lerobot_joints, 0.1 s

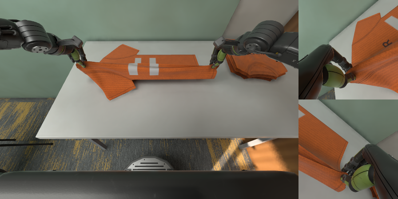R joints 99 65 -97 109 -117 61 -129, 538 -298 957, 8 0 -100, 100 1 8, 0, tips 17 33 124, 21 49 125, 3 46 125, -12 47 121, -28 85 110. L joints -38 133 23 108 72 -31 67, 540 305 958, 9 0 -100, -100 0 -9, 0, tips 17 -37 125, 22 -52 126, 9 -52 126, -13 -48 122, -28 -49 110. Torso joints 362. Base. Head 0 56. Camera 93 0 1318, 56 0 -83, 0 -100 0
{"right_j1.pos": 99.0, "right_j2.pos": 65.4, "right_j3.pos": -96.7, "right_j4.pos": 108.8, "right_j5.pos": -117.3, "right_j6.pos": 60.7, "right_j7.pos": -128.9, "right_grip.pos": 0, "right_thumb_x.pos": 16.9, "right_thumb_y.pos": 33.1, "right_thumb_z.pos": 123.6, "right_index_x.pos": 21.2, "right_index_y.pos": 49.3, "right_index_z.pos": 125.3, "right_middle_x.pos": 3.2, "right_middle_y.pos": 45.9, "right_middle_z.pos": 125.1, "right_ring_x.pos": -12.4, "right_ring_y.pos": 47.3, "right_ring_z.pos": 121.2, "right_little_x.pos": -27.6, "right_little_y.pos": 85.2, "right_little_z.pos": 109.7, "left_j1.pos": -38.3, "left_j2.pos": 132.7, "left_j3.pos": 22.8, "left_j4.pos": 108.1, "left_j5.pos": 72.0, "left_j6.pos": -31.4, "left_j7.pos": 66.8, "left_grip.pos": 0, "left_thumb_x.pos": 17.2, "left_thumb_y.pos": -36.7, "left_thumb_z.pos": 125.3, "left_index_x.pos": 21.9, "left_index_y.pos": -51.6, "left_index_z.pos": 126.1, "left_middle_x.pos": 8.7, "left_middle_y.pos": -51.8, "left_middle_z.pos": 125.9, "left_ring_x.pos": -12.5, "left_ring_y.pos": -47.7, "left_ring_z.pos": 122.1, "left_little_x.pos": -28.1, "left_little_y.pos": -49.4, "left_little_z.pos": 109.6, "t1.pos": 361.8, "forward.pos": 0.0, "left.pos": 0.0, "turn_left.pos": 0.0, "pan.pos": -0.1, "tilt.pos": 55.9}

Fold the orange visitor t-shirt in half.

{"right_j1.pos": 100.5, "right_j2.pos": 64.1, "right_j3.pos": -95.5, "right_j4.pos": 106.5, "right_j5.pos": -117.0, "right_j6.pos": 61.0, "right_j7.pos": -129.6, "right_grip.pos": 0, "right_thumb_x.pos": 20.1, "right_thumb_y.pos": 70.4, "right_thumb_z.pos": 104.6, "right_index_x.pos": 18.2, "right_index_y.pos": 25.3, "right_index_z.pos": 112.5, "right_middle_x.pos": 5.4, "right_middle_y.pos": 35.3, "right_middle_z.pos": 119.0, "right_ring_x.pos": -12.4, "right_ring_y.pos": 48.1, "right_ring_z.pos": 121.1, "right_little_x.pos": -27.6, "right_little_y.pos": 85.2, "right_little_z.pos": 109.7, "left_j1.pos": -37.1, "left_j2.pos": 133.7, "left_j3.pos": 23.5, "left_j4.pos": 105.8, "left_j5.pos": 74.2, "left_j6.pos": -30.7, "left_j7.pos": 64.8, "left_grip.pos": 0, "left_thumb_x.pos": 21.5, "left_thumb_y.pos": -80.5, "left_thumb_z.pos": 100.4, "left_index_x.pos": 18.0, "left_index_y.pos": -25.6, "left_index_z.pos": 113.0, "left_middle_x.pos": 4.8, "left_middle_y.pos": -38.4, "left_middle_z.pos": 118.5, "left_ring_x.pos": -12.4, "left_ring_y.pos": -47.3, "left_ring_z.pos": 121.9, "left_little_x.pos": -28.0, "left_little_y.pos": -49.3, "left_little_z.pos": 109.6, "t1.pos": 361.4, "forward.pos": 0.0, "left.pos": -0.2, "turn_left.pos": 0.0, "pan.pos": -0.1, "tilt.pos": 55.9}
